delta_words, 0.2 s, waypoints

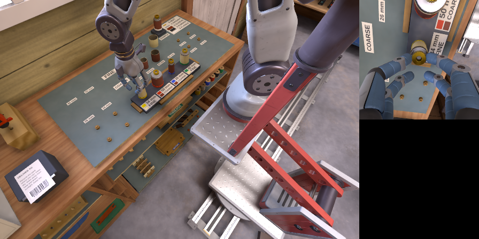R -167 507 438, 0 100 0, 87 0 -49, 21, tips 18 -18 147, 18 19 147, -18 16 147, -18 -17 146. Base. Camera 1444, 1 87 49, 100 -1 0

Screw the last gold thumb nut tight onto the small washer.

R left 6 away 7 cw 28 close 18t500512495i500485494m500487494r500512495 B500500500
